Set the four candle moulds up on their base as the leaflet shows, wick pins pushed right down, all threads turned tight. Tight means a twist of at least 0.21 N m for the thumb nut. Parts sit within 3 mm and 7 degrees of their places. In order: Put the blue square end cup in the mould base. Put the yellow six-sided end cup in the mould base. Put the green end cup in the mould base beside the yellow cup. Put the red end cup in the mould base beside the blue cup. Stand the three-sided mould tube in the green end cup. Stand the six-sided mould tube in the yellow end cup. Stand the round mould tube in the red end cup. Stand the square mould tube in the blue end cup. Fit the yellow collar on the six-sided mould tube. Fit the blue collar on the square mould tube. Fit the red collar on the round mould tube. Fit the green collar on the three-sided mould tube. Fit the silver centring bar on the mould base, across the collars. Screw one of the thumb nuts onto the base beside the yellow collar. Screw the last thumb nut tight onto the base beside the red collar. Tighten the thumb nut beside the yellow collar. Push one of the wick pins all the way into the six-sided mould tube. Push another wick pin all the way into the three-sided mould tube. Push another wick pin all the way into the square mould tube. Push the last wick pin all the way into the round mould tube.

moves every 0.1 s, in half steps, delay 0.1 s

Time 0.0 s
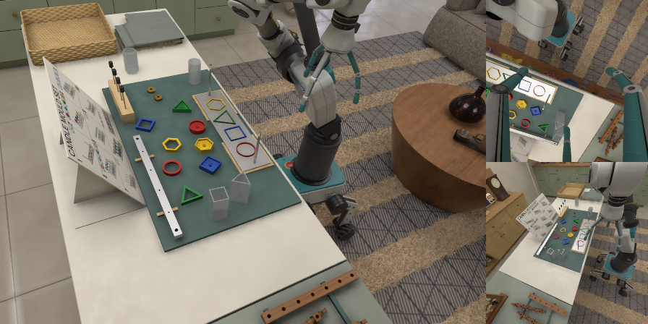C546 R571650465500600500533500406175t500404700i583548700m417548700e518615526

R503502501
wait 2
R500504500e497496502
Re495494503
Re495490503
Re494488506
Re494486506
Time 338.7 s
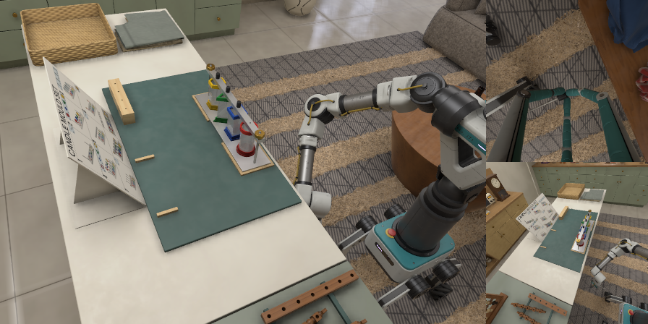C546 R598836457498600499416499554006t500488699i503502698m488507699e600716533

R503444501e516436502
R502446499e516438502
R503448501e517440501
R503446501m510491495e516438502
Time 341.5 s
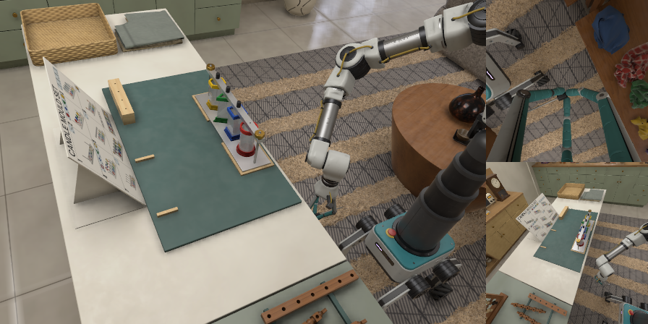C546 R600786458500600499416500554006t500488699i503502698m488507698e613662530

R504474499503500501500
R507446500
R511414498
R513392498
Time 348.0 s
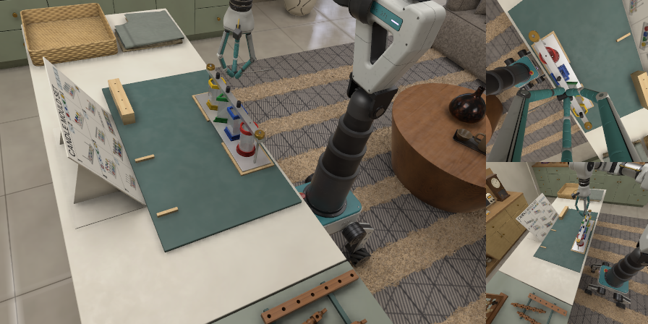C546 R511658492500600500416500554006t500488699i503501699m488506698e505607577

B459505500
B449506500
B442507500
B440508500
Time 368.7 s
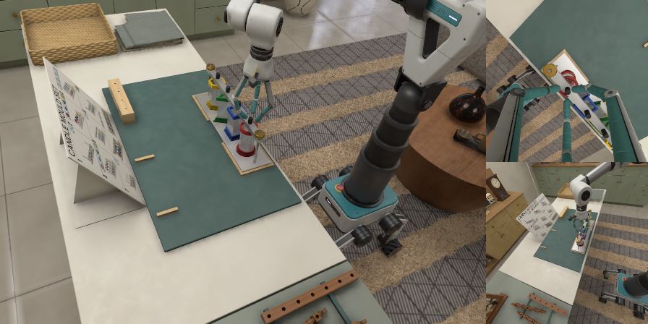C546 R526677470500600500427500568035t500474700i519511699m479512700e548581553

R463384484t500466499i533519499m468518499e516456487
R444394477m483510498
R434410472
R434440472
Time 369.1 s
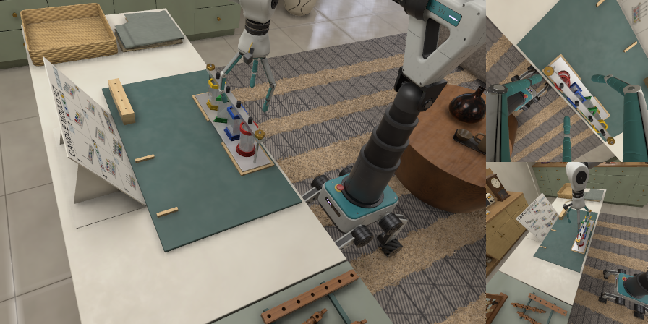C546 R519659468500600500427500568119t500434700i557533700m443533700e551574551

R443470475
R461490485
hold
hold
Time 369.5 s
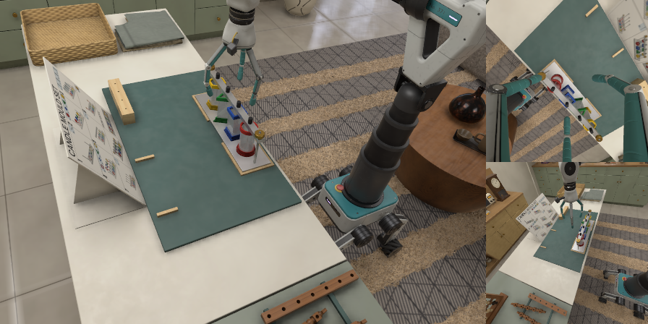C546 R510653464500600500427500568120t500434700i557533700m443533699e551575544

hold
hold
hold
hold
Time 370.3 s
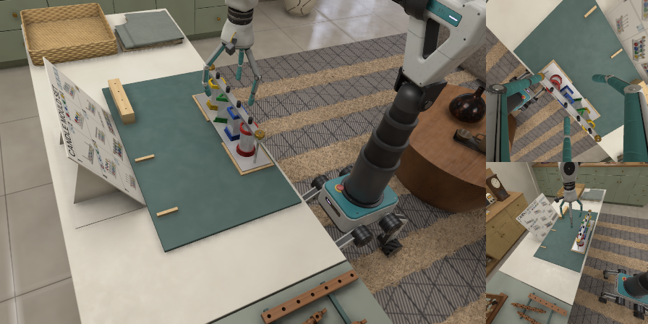C546 R510653464500600500427500568120t500434700i557533700m443533699e551575544

done
